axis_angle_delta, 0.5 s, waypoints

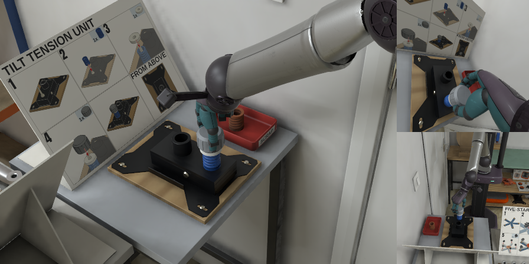R 605 -144 133, 0 1 -100, 80 -60 0, 46, tips 16 15 124, 24 76 126, 6 76 125, -10 43 56, -22 42 51. Camera 51 450 819, 54 -55 -64, -74 -67 -6

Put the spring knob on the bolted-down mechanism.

position: -0.2 0.0 -0.1; rotation: 0.00 0.00 -1.00 68.5; gripper: 3.1; thumb: 0.2 2.1 -0.4; index: -0.2 -1.3 -0.2; middle: 0.0 -1.2 -0.3; ring: 0.0 0.0 0.0; little: 0.0 0.0 0.0
